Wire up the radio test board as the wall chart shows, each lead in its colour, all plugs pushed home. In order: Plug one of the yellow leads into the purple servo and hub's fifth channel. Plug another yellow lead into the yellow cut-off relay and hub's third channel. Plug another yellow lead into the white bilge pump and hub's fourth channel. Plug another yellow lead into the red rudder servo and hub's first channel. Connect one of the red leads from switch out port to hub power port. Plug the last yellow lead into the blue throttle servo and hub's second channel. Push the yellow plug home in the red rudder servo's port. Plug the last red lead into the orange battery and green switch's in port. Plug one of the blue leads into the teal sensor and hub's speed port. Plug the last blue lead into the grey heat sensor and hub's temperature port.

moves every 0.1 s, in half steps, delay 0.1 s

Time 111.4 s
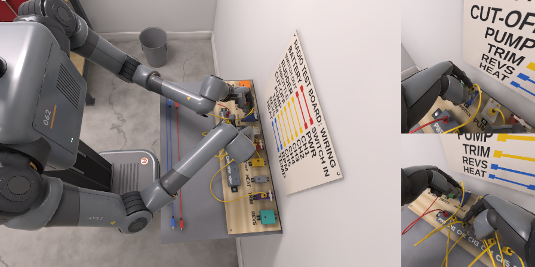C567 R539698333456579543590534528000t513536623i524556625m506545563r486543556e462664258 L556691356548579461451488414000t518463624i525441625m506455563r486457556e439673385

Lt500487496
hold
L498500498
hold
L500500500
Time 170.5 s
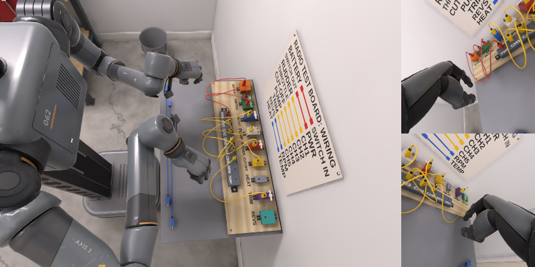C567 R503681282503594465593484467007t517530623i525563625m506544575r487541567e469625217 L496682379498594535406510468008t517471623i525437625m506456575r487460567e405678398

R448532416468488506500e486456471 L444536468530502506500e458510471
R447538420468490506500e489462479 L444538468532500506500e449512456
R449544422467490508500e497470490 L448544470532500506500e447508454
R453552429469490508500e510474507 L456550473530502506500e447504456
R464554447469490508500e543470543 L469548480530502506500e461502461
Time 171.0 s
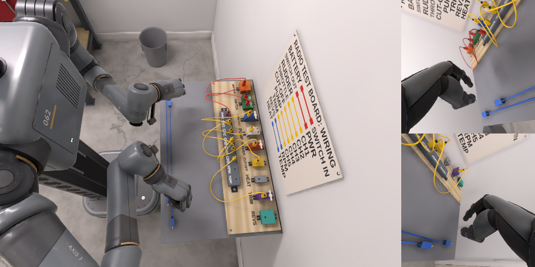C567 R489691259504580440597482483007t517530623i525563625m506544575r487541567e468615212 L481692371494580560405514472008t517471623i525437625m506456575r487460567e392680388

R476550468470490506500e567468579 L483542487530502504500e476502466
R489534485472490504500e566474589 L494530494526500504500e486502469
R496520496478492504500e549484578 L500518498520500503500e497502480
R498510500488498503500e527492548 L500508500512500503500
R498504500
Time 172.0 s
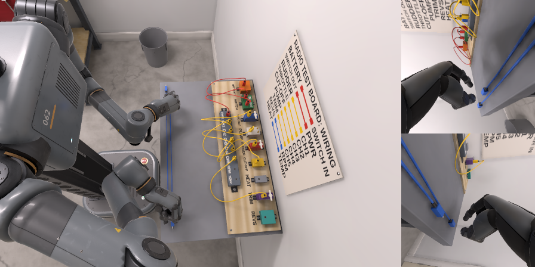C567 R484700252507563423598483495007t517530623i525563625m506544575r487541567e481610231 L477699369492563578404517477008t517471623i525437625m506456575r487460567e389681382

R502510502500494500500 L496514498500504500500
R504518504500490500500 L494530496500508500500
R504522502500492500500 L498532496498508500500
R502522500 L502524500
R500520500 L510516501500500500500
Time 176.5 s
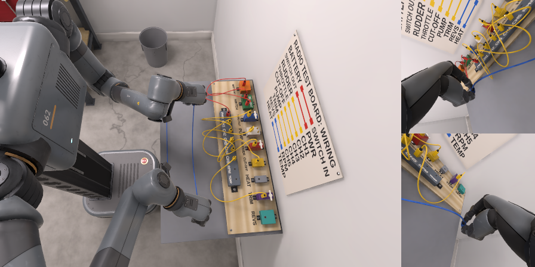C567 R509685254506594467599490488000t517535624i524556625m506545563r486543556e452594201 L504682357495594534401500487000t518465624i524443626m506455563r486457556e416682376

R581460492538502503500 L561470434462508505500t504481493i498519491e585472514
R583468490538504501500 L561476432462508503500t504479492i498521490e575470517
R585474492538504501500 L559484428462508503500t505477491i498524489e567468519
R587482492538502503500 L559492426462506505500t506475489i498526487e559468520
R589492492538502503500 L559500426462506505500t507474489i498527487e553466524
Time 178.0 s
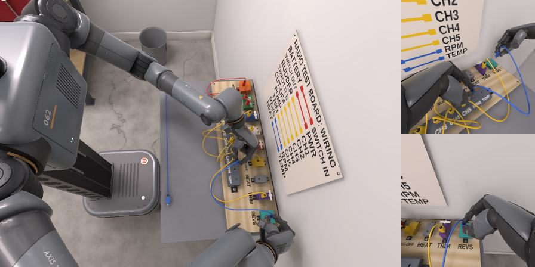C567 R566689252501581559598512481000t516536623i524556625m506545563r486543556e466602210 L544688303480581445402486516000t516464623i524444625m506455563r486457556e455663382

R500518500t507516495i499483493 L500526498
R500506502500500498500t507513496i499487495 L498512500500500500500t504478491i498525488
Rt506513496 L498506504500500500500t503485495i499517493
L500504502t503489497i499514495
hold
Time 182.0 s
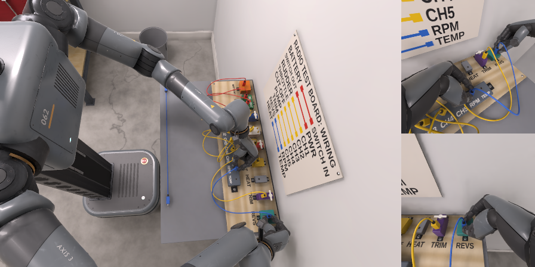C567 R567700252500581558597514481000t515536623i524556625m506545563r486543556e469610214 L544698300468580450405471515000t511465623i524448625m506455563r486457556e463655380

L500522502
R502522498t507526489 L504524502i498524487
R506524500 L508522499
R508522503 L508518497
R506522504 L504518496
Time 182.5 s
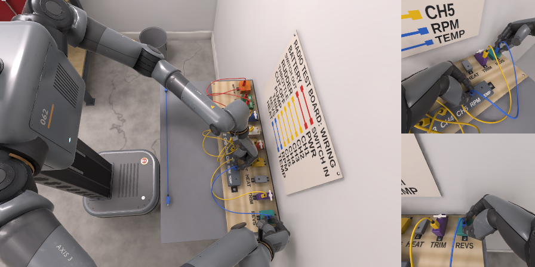C567 R567700252500581558597513481000t515535623i524555625m506545563r486543556e470611214 L545699300468580450405471514000t510466623i524449624m506455563r486457556e463655380

R504524504 L502518496
R502522502 L502518498
R502518500 L502518500
hold
hold
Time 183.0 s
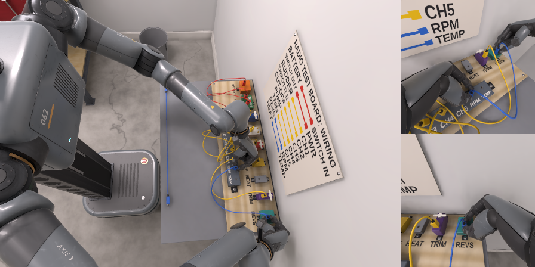C567 R567701252500581558597514481000t514535623i524555625m506545563r486543556e470611214 L545699300468580450405471514000t510465623i524449624m506455563r486457556e463655380

R502516500 L498510504498500498500
R498514498 L492502505496500496500m500500501
R496514498 L491502507t509480493i499516492m500501503r500501503
R496514496t509527489i498476488 L491504507t507496499i500500498m500502507r500503506
R498514496 Lt505507501i501490500m500499508r500501506
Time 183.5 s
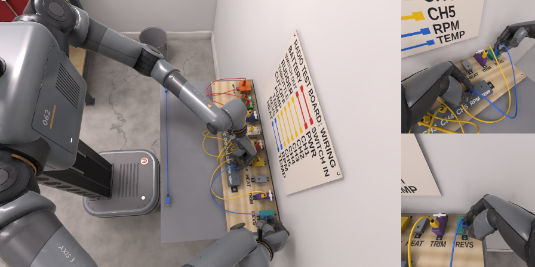C567 R567701252500581558597514481000t515535623i524555625m506545563r486543556e469610213 L543699301470580449405473515000t511463623i524445625m506456566r487459559e461657383

R500514496 L496506504500500500500t505509501i501490500m500499507r500501506
R502516498 L500506502t505510501i501492500m500500505r500500505
R504516502 Lt503505500i501495499m500501503
R500516504 Lt501501500i500498500r500500502
R496516502 Li500501500
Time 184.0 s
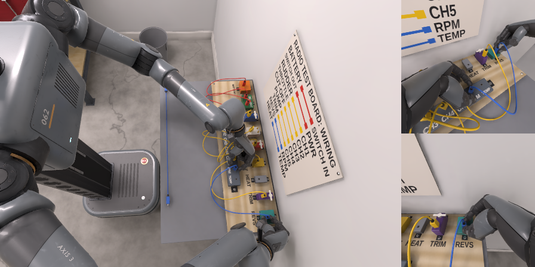C567 R566701252500581558597514481000t515535623i524555625m506545563r486543556e469611214 L542699302470580449405474515012t517473624i525433624m506456574r487460566e460657383

R496518500
R496518498 Li500502500
R498518498
hold
R500518500
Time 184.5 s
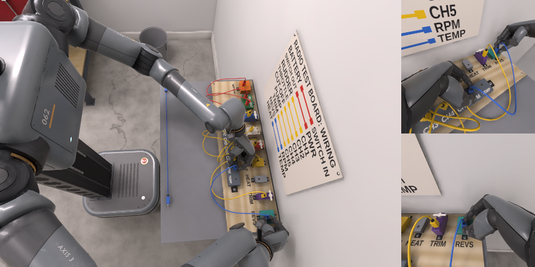C567 R566701252500581558597513481000t515535623i524555625m506545563r486543556e469611213 L542699302470580449405474515010t517472624i525435625m506456575r487460567e460657383

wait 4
L506506498
L506506496
hold
Rt509528488
hold
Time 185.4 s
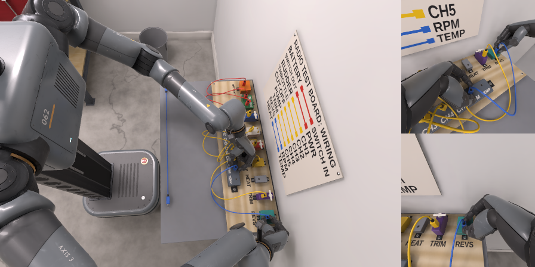C567 R566701252500581558597513481000t515535623i524555625m506545563r486543556e469611213 L543699301470580449405474515010t517472624i525435625m506456575r487460567e460657383

hold
R498512498498500500500
R494504498500500496500t508525490i498479490
R494504498t504512496i499490496 L504502500
Rt500499500i500499500
Rt500498500i500500499
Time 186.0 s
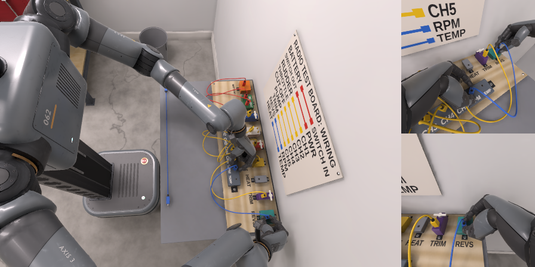C567 R566701252502581558597511481000t515535623i524557625m506545563r486543556e469609213 L543700301470580449405473515010t517472624i525435625m506456575r487460567e460657383

Rt500498500i500500499
R498502500t500497500i500500499
Rt500496500i500502500
Rt501495500i501507499m500499505r500498504
Ri501507499m500498507r500499505
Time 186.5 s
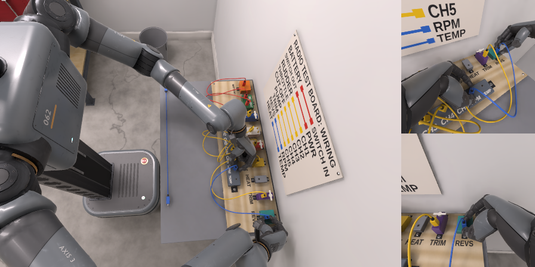C567 R566701251502581558597512481007t515530623i525561625m506545564r487542557e469609213 L543700301470580449405473515010t517472624i525435625m506456575r487460567e460657383

Rm500498507r500499505
R500500500t501499501i500501501m500500506r500499506
Ri500499501m500501504r500499505
Rt501500500m500501503
Rr500500502
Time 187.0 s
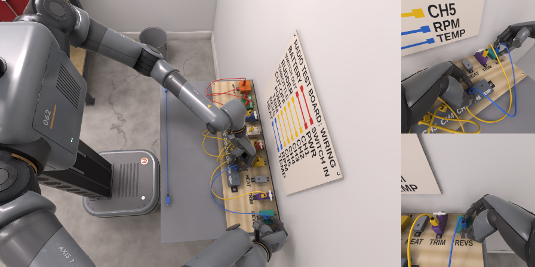C567 R566701251502581558597512481010t517528624i525565625m506544574r487540566e468609213 L543700301470580449405473515010t517472624i525435625m506456575r487460567e460657383

hold
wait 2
R500500502e491516491
Re479534483
R500500500e477542482
R500496498500500498500e473544482
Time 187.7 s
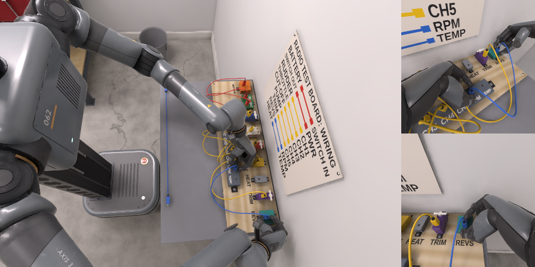C567 R566701252501581558597512481010t517528623i525565625m506544575r487540567e465614210 L543700301470580449405473515010t517472624i525435625m506456575r487460567e460657383

R500500500e475548486
R500500500e477550490
R502498502e476550494
Re476552498
Re478556502
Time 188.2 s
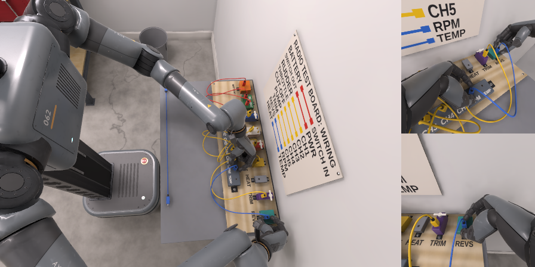C567 R566701252502581558597512481010t517528623i525565625m506544575r487540567e459628208 L543700301470580449405473515010t517472624i525435625m506456575r487460567e460657383

R500498500e478556506
R500498500500500498500e479558511
R502498500e481558517
Re482562525
R502498500e484562531
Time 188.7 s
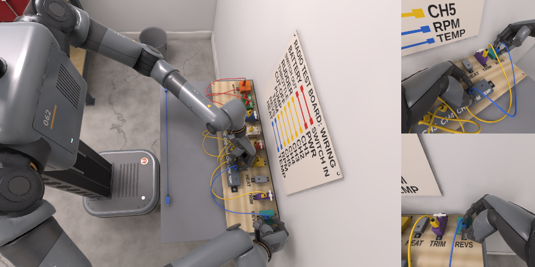C567 R566701252502581558598511481010t517528623i525565625m506544575r487540567e454643212 L543700301470580449405473515010t517472624i525435625m506456575r487460567e460657383

R500498498e486560535
Re489558541
R502498500e493554550
R502498500498502500500e496550554
R502500498e498546558
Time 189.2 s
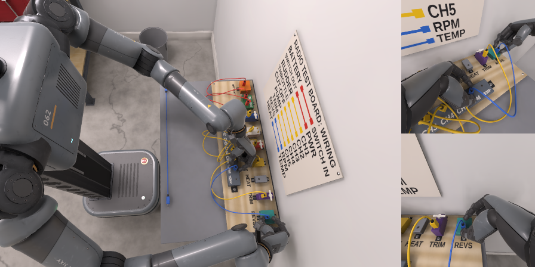C567 R566701251502581558597512481010t517528623i525565625m506544575r487540567e451658223 L543700301470580449405473515010t517472624i525435625m506456575r487460567e460657383

Re500536554
R500500500
hold
hold
R500496498i500499500 L500498500t500499500
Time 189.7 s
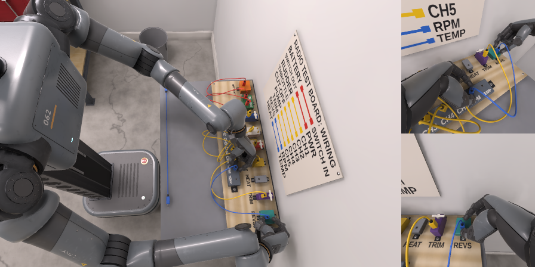C567 R566702251502582558597512480010t517528623i525565625m506544575r487540567e451663230 L543700301470580449405473515010t517472624i525435625m506456575r487460567e460657383

R501488490t500501500i500497499 L502482502t500497499i500502499
R499476480t500508498i499491497m500500499r500500499 L503464508t500490498i499509498m500500498r500500498
R494456474t500501500i500498500m500500501r500499500 L498442522t500497500i500502500m500499500r500501500
R484442471t501506499i500495499m500500499r500500499 L492430536502500500500t501491498i500508498m500500499r500500499
R467432480492500499500t501510497i499490497m500500497r500500497 L478430553508500499500t500504501i501496501m500500501r500500501
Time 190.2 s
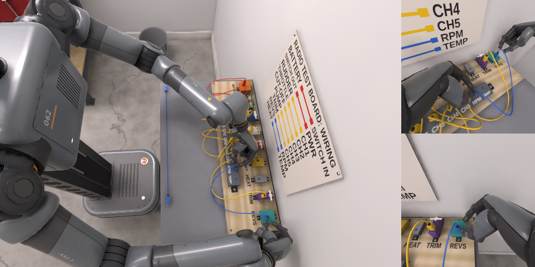C567 R565693246502582558597511480003t517532623i525559624m506544575r487540566e450661226 L543689305470581449405473514000t517465623i525441624m506456574r487460566e461656387

R448434494482498499500t500498501i500504501m500500501r500500501 L463436566518498495500
R433442507472498498500m500500502 L449450575526496496500m500500501
R425454517466498500500r500500502 L443462576532496494500e482486565
R418466524464498500500 L439474576536496494500
R416476528464498500500 L435484576536496494500
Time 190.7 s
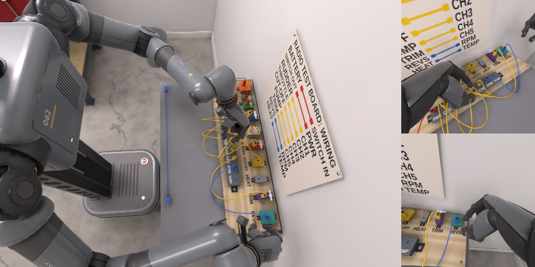C567 R547679247503594535598505479007t517530624i525563625m506544575r487540567e439662218 L530677325477592469403477504007t517470624i525437625m506456575r487460567e456653404

R416486532466500502500 L433492574536496494500
R413494534466498502500 L431496573536496494500
R413498534464498500500 L431502573536496494500
R415504534464498500500 L429506573538494495500
R415508534464498502500 L429510571538494495500
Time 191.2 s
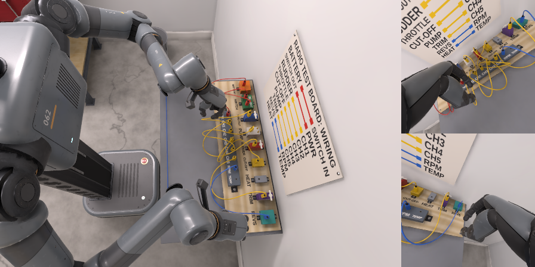C567 R527677254504600506598498480007t517530624i525563625m506544575r487540567e429662214 L514676344483599496402483494007t517470624i525437625m506456575r487460567e449651415

R415512534464498502500 L429514569536496494500
R417518536464500502500 L429518569536496494500
R417522536464500502500 L429520569538494495500e465478540
R419526535464498502500 L429524569538494495500
R422530533464498500500 L431530567536494494500
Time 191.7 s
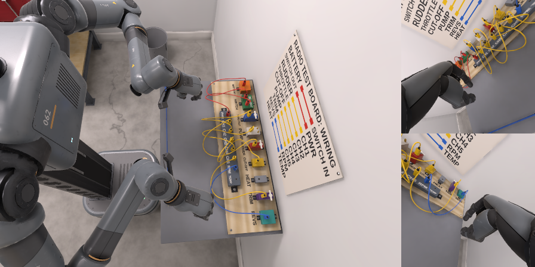C567 R505680262504596473598492483007t517530624i525563625m506544575r487540567e424662212 L496679363489595528401493485007t517470624i525437625m506456575r487460567e438647426

R422536533464500500500e488532531 L431536565536494494500
R428540531466500502500e470550552 L434538562534494494500
R446534524472500502500e467544548 L449532545526496496500
R465526518480500501500e474528532 L468524530518498497500
R475524512486500501500e478518525 L481522517514500499500e482512499
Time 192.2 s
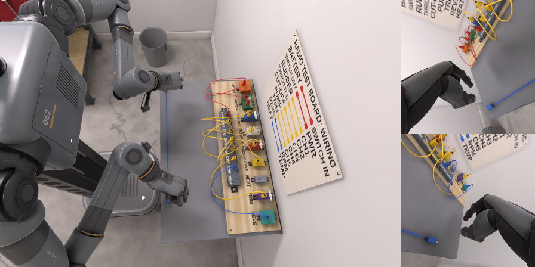C567 R487689269505584445598486487007t517530624i525563625m506544575r487540567e419670221 L479688380493584554402505480007t517470624i525437625m506456575r487460567e428644433

R479524509488498501500e476516522 L481522515514498499500e437562482
R477522508488500501500e477516520 L477520520514496499500e420572474
R475526510484500501500e478516525 L474526524518496497500e428558475
R479536513474500500500e480518531 L477538520526496494500e438556464
R485540511468498500500e482518535 L483542513531496492500e449556456
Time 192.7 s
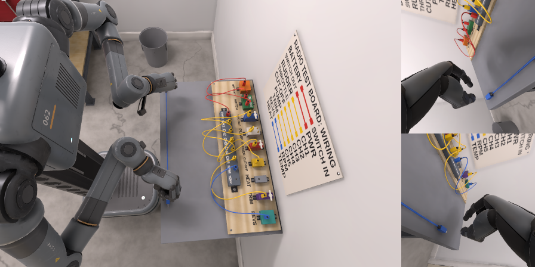C567 R481695271505574433598485490007t517530624i525563625m506544575r487540567e413674228 L473695385493574567403510478007t517470624i525437625m506456575r487460567e411658427

R491530507472498500500e484516533 L490532503528496494500e463546457
R498516504482500499500e484512527 L496518500520498497500e474534464
R500506500492500499500e483508519 L498508498e481520479
R500502500498500500500e485504509 Le487508491
L500500500500500498500
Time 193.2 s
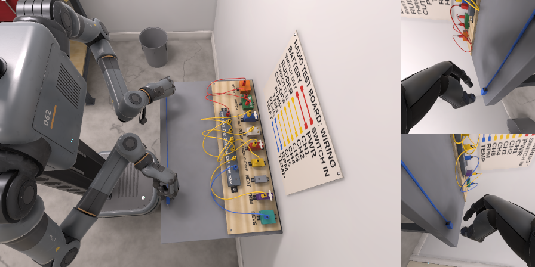C567 R480699271506563423598483494007t517530624i525563625m506544575r487540567e409677234 L472699386493563577404516479007t517470624i525437625m506456575r487460567e405666420

hold
hold
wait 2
L498498502
L496498502
hold
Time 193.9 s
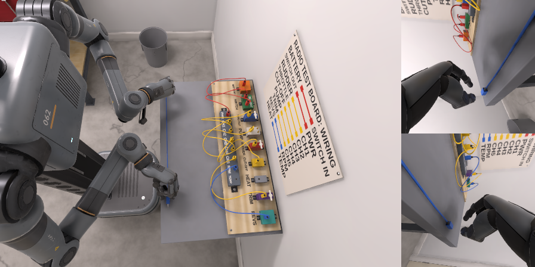C567 R480699272506563423598483494007t517530624i525563625m506544575r487540567e408677234 L472699386494563577404517479007t517470624i525437625m506456575r487460567e404666419

hold
hold
R498520500500496500500e482500503 L500514500500506500500e484500501
R496536502500494500500e465500508 L498526502500512500500e468500500
R496538502e467502512 L496530502e468502496
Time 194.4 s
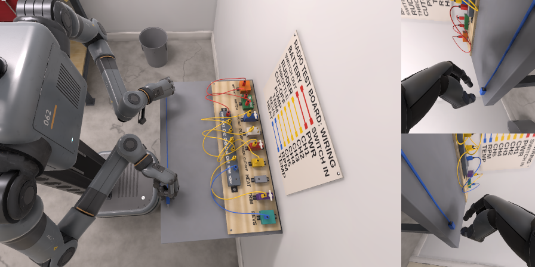C567 R479703272507563423599484496007t517530624i525563625m506544575r487540567e405677235 L471702387497563578403517483007t517470624i525437625m506456575r487460567e400666419

R498530500e477502510 L498528502500504500500e477506490
R502524500e481502511 L502524500e483508489
R502518500e483502511 L502518500e485508489
R500512500e490500505 L500512500e485506489
R498508500 L498508500e487506489
